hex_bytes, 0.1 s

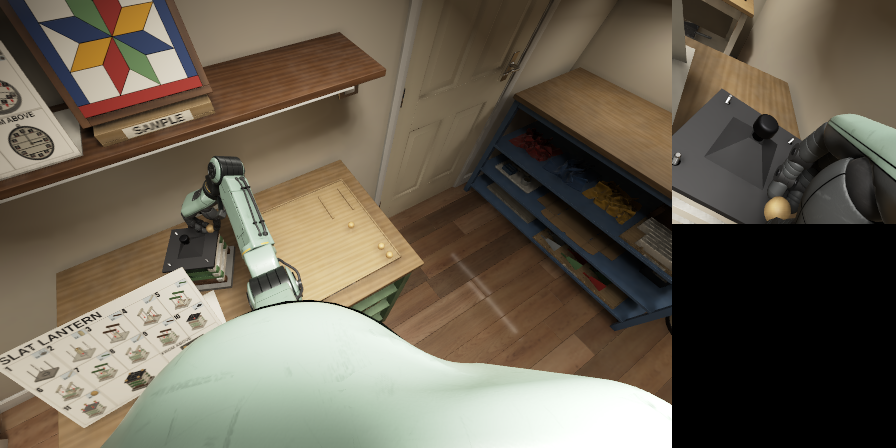R -400 746 485, 0 100 0, -100 0 -1, 16, tips 19 39 148, 31 74 150, 8 73 150, -13 49 73. Base. Camera 936, 0 83 55, 100 0 0

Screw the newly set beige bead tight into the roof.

8008008007FB7FF9DCFDF8008008008008008008008008008008007F4800800800
